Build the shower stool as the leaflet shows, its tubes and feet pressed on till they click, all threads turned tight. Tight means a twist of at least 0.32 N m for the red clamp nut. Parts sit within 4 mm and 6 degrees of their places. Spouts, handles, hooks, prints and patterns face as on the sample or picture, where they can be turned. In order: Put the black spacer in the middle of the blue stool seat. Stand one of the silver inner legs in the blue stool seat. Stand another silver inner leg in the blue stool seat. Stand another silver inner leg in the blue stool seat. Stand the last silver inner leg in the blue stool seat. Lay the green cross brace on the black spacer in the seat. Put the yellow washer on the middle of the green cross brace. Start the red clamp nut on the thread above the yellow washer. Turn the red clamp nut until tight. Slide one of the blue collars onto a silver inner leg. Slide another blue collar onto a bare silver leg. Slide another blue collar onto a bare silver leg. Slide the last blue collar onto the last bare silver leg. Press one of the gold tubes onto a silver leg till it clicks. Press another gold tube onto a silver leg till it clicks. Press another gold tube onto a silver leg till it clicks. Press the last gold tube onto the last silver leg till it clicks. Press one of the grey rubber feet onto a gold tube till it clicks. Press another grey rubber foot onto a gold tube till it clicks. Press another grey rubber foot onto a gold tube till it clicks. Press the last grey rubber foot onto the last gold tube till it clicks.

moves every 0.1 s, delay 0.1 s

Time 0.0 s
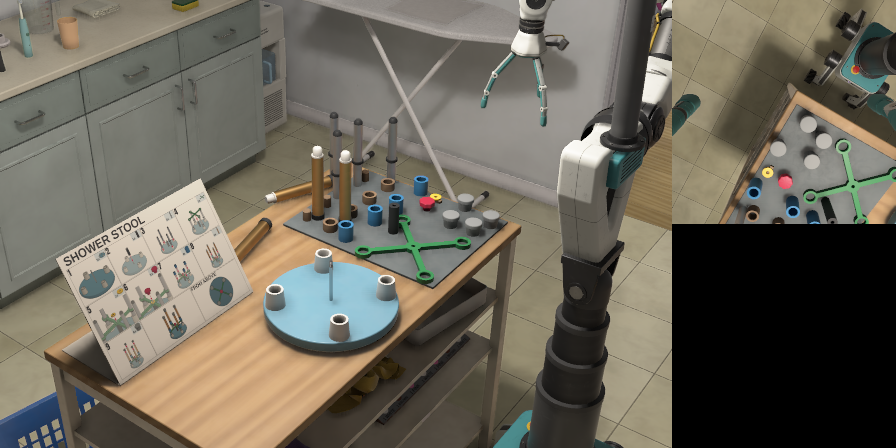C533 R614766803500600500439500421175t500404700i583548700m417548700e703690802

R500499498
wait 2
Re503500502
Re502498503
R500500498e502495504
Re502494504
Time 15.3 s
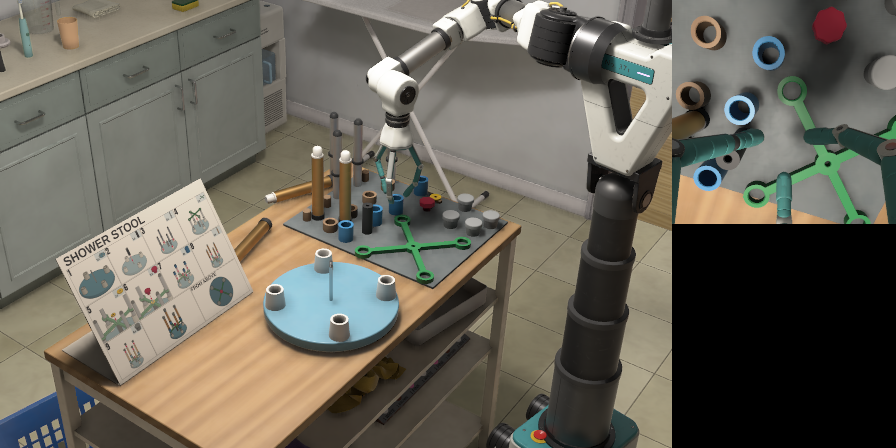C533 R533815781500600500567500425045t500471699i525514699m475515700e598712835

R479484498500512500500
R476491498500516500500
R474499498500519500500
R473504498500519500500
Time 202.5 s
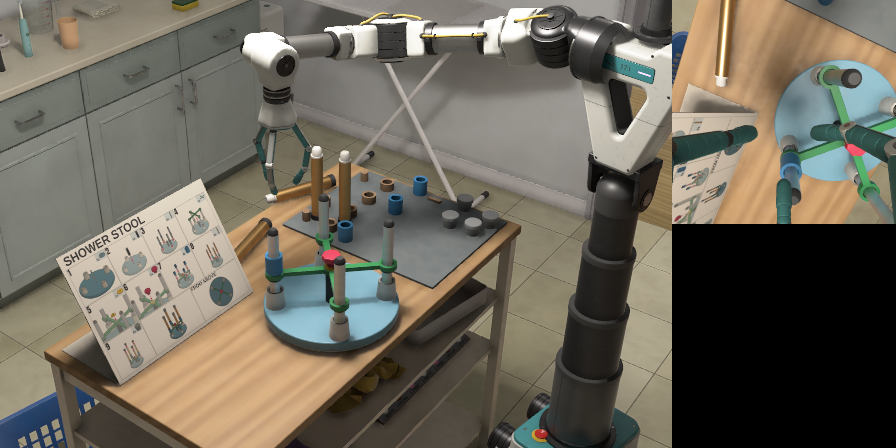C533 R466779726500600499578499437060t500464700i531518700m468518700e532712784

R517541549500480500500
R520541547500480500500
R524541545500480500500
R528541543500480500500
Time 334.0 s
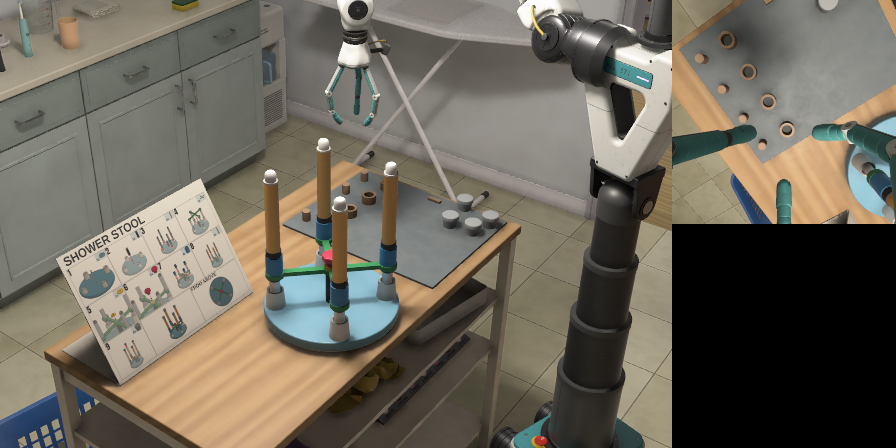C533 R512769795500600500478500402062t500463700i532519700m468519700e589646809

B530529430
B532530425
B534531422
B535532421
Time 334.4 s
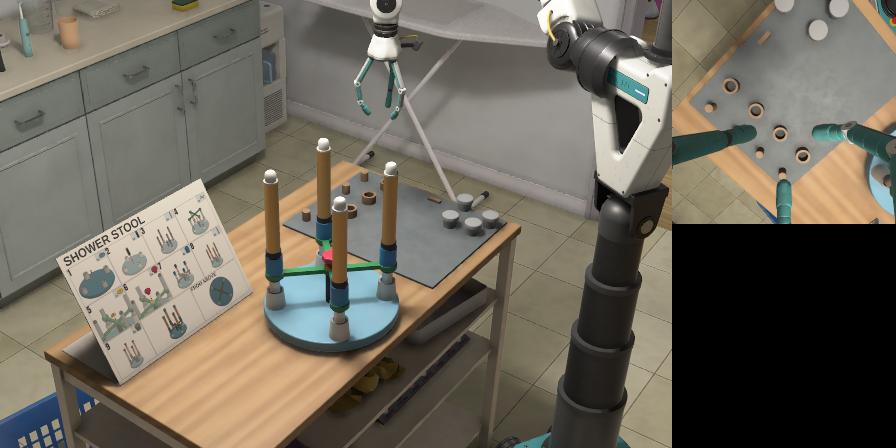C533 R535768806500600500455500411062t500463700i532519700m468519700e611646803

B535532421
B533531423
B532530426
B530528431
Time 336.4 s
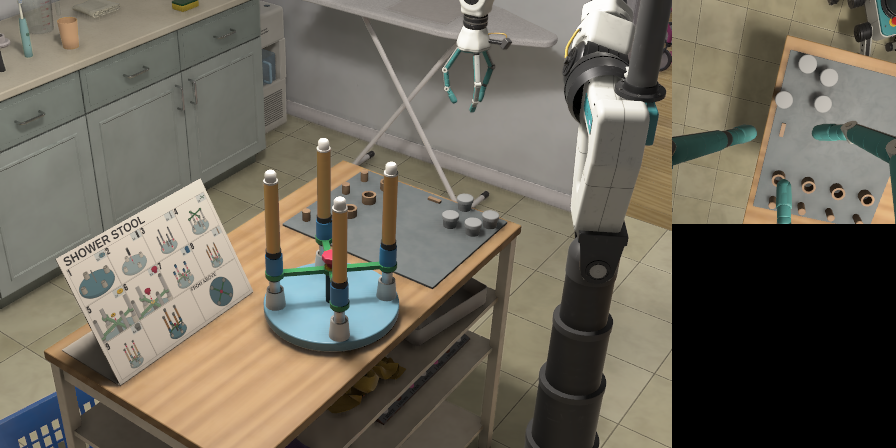C533 R581765812500600500420500440062t500463700i532519700m468519700e649645773

R497508490500482500500
R496517490500479500500
R496524489500477500500
R496529487500476500500
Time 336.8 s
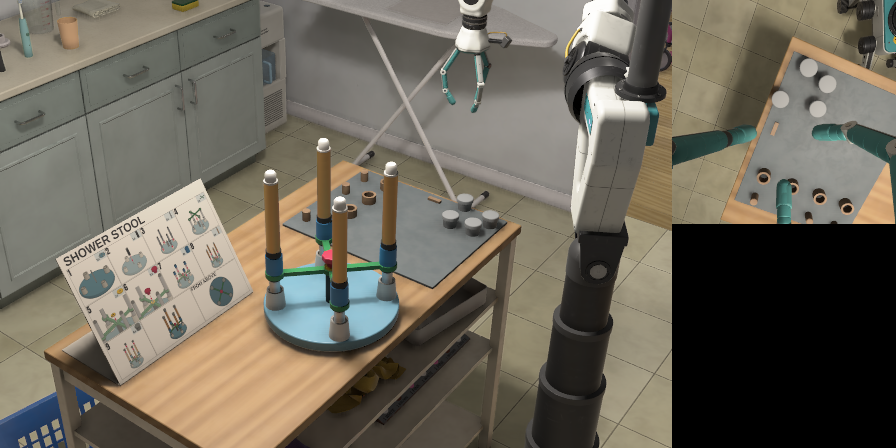C533 R580769808500600500437500422062t500463700i532519700m468519700e649648776

R496532487500476500500
R496533487500476500500
R496533487500477500500
R495533486501477500500
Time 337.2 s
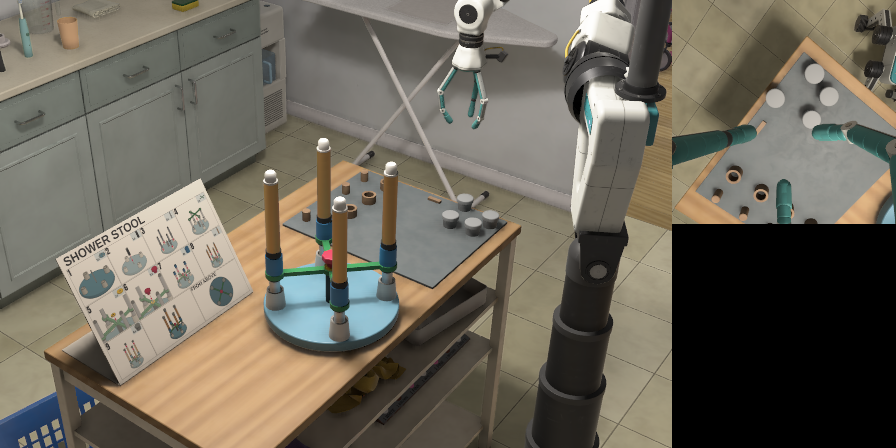C533 R579781805500600500461500408062t500463700i532519700m468519700e647655780

R495533486501477500500
R495532486500477501500
R496532486500477501500
R496533486500477500500
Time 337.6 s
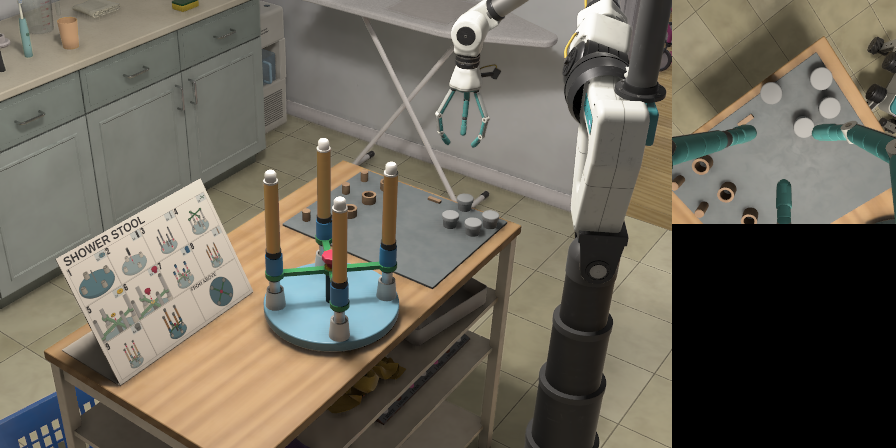C533 R577793800500600500488500401062t500463700i532519700m468519700e644662784

R496533486501476500500
R495532487501477500500
R495532487500477500500
R496532487500477500500
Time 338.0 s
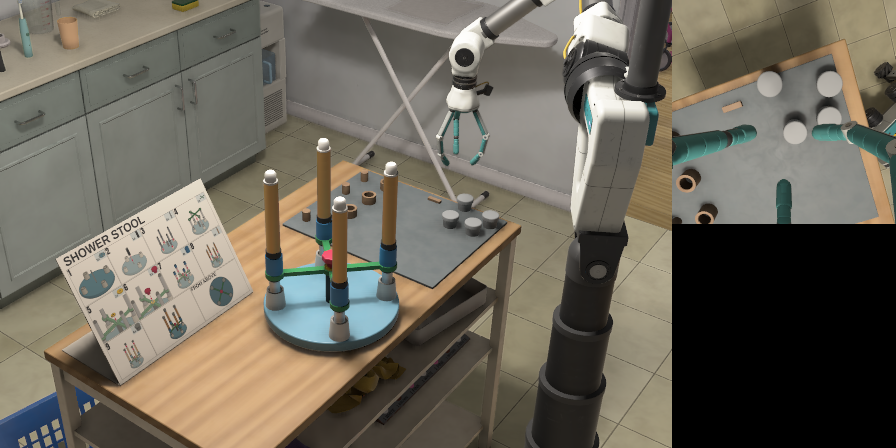C533 R575803797500600500512500401062t500463700i532519700m468519700e641671787

R496533486500476500500
R496532486500476500500
R496531487500477501500
R496529488500478501500
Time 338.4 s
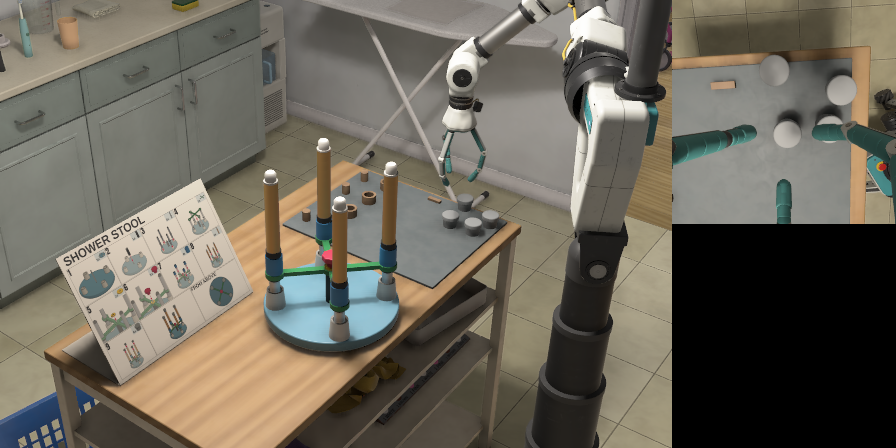C533 R573816792500600500543500410062t500463700i532519700m468519700e638681789

R497529490501481500500
R498529491501486500500
R498528493501492500500
R499524495500496500500
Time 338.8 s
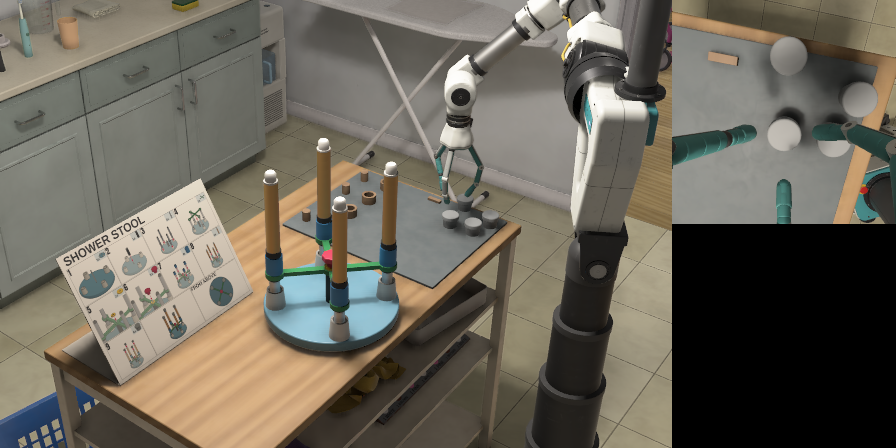C533 R572825790500600500558500419062t500463700i532519700m468519700e635690791

R500516497
hold
hold
hold
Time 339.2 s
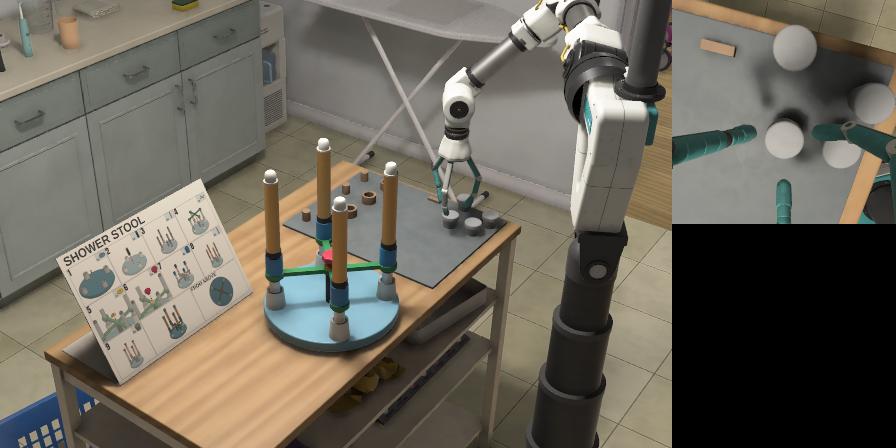C533 R572831789500600500560500420062t500463700i532519700m468519700e635694791

hold
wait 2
Re505504499
Re506505499
hold
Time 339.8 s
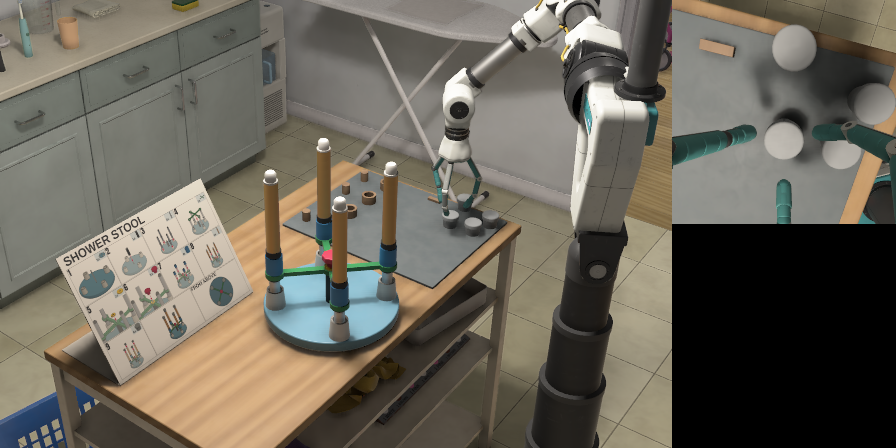C533 R572831789500600500560500420062t500463700i532519700m468519700e635694791

Re505505499
hold
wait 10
R501505499
R502512499
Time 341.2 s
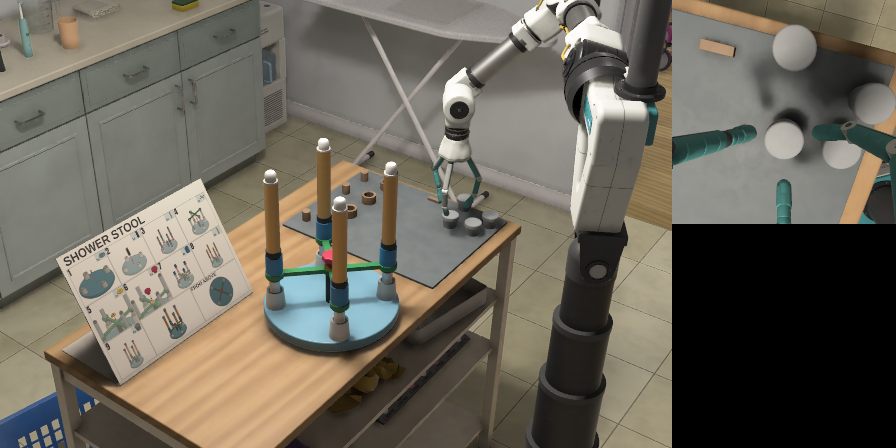C533 R572832789500600500560500420062t500463700i532519700m468519700e635694791

R502519498
R502522498500500501500
R501521498
R501516499
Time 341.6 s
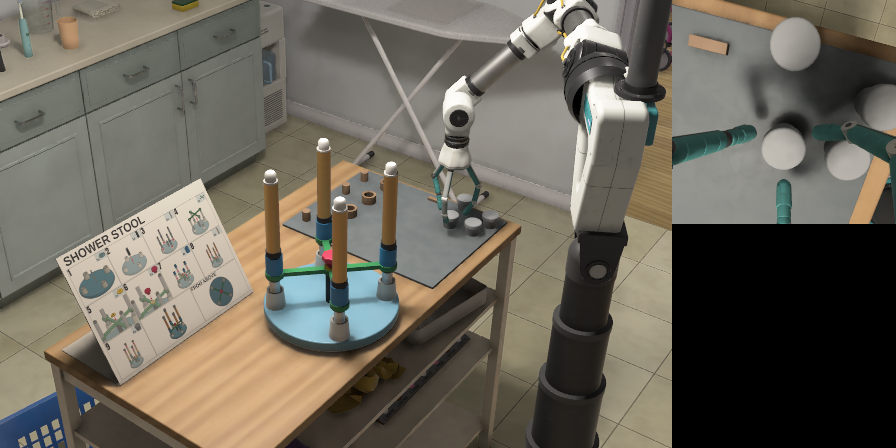C533 R572839789500600500560500420062t500463700i532519700m468519700e633699791

R501510499
hold
hold
hold
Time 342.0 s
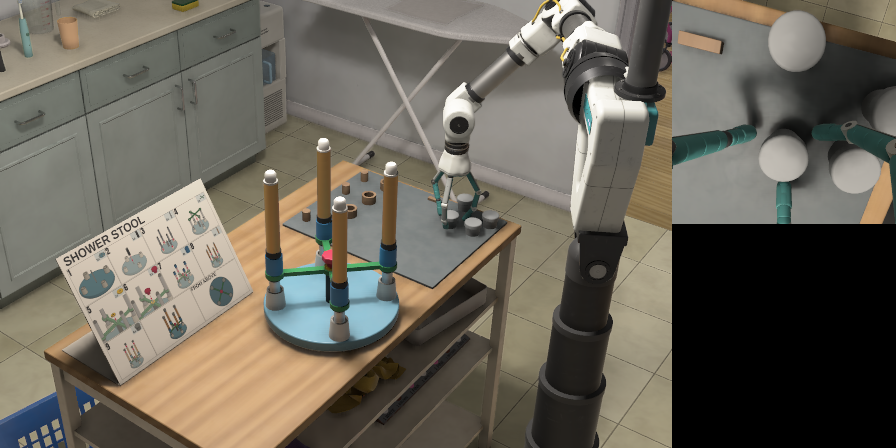C533 R572841789500600500560500420062t500463700i532519700m468519700e633702791

hold
Rt500506500i495497500m505497500
Rt500511500i490494500m510494500
Rt500512500i490494500m511494500
Rt500506500i495497500m505497500
Rt500511497i486492496m514492496
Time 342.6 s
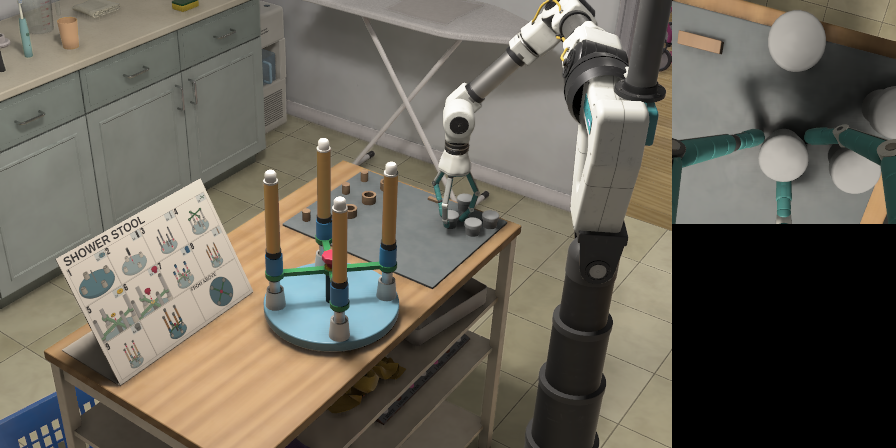C533 R572841789499600500560500420038t500475700i522513700m478513700e633702791

Rt500525491i469482487m531482486
Rt500530489i464479483m537478482
Rt500527490
hold
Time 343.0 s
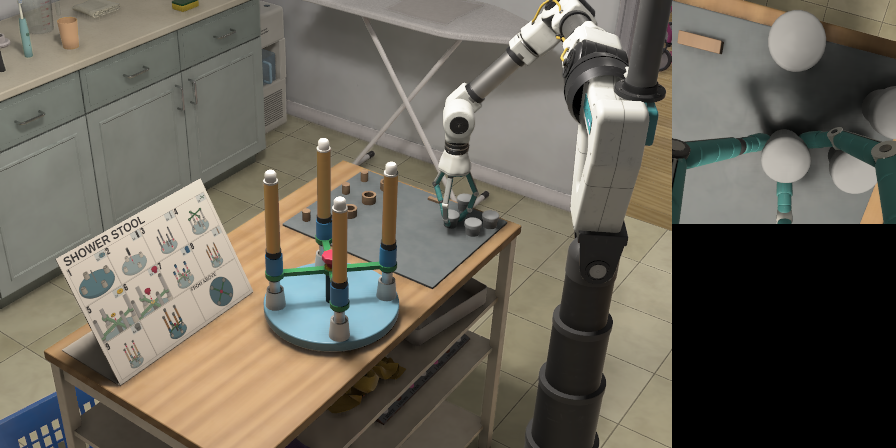C533 R572841789499600500560500420030t500480697i519511698m481512698e633702791

Rt500525491
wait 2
Rt500525491i465480483m536479483
R501498498t500526491i464479483m536478482
hold
Rt500527490i463479482m537478481
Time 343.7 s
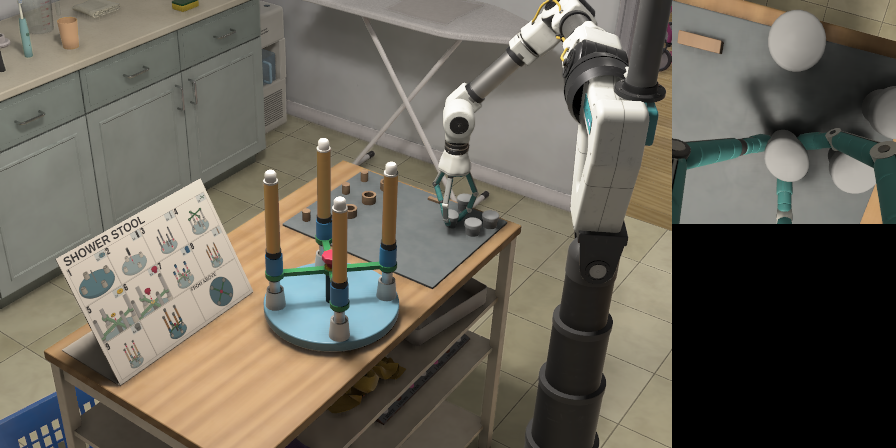C533 R572841789499600500560500420027t500481697i517510698m482510698e633701791

R501498499t500528490m538478481
Ri463478481
Rt500528489m539477480
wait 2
R501491498t500529489i461477479m540476478
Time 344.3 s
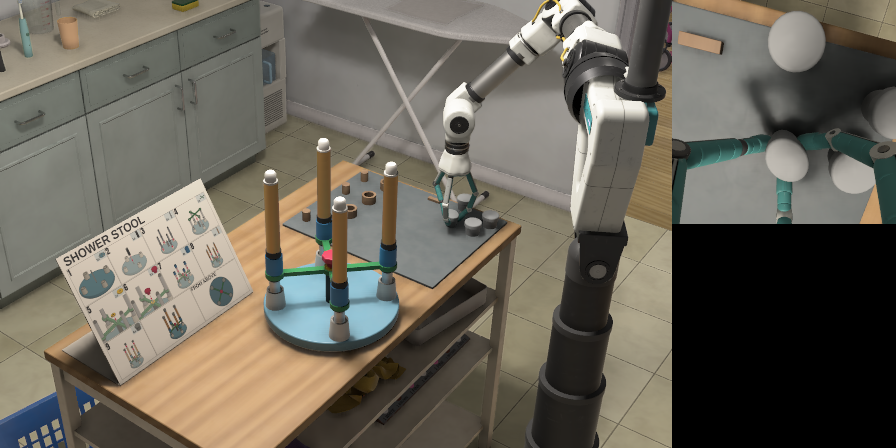C533 R573841789499600500560500420027t500481697i517511698m483511698e633701791

R501482498i460476479m541475478
R501469498t500530488i459476478m542475477
R501460498t500531488i458476477m543475476
R501455498i458475477
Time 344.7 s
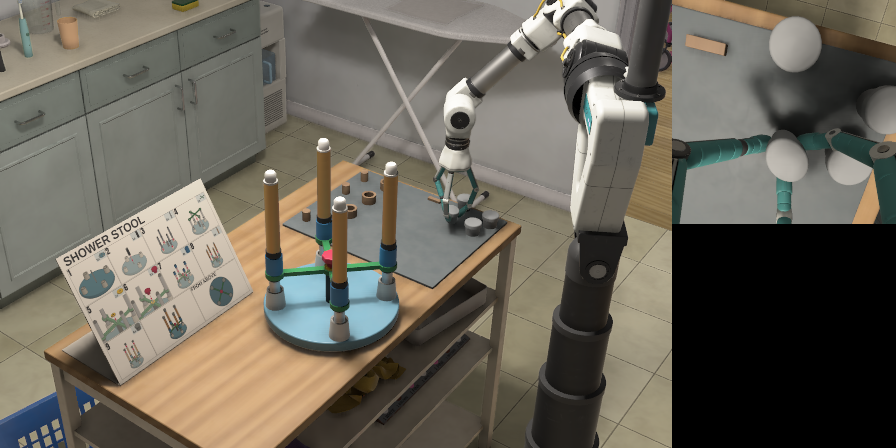C533 R573835789499600500560500420026t500481697i517510698m483510698e635694791

R501456498
R501463499
R501473499
R501484498t500530489i459476478m542475477
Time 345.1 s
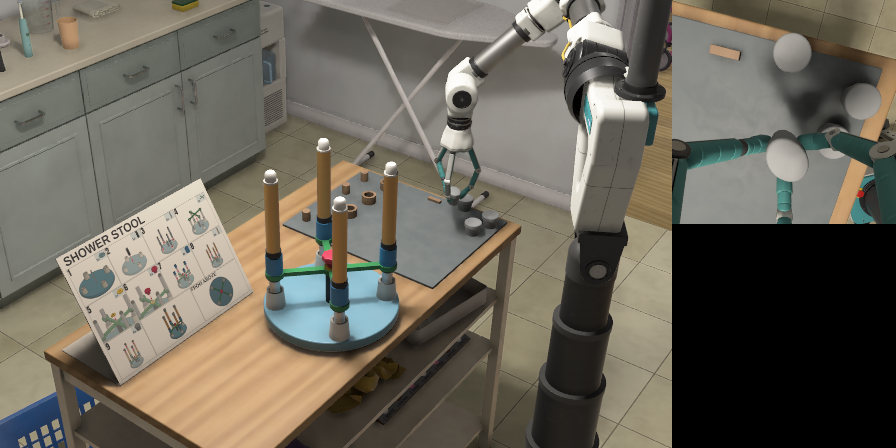C533 R573820789499600500560500420026t500482697i517510698m483510698e637684790

hold
hold
hold
Rt500529489i460477478m541476478
R501503499e499506500
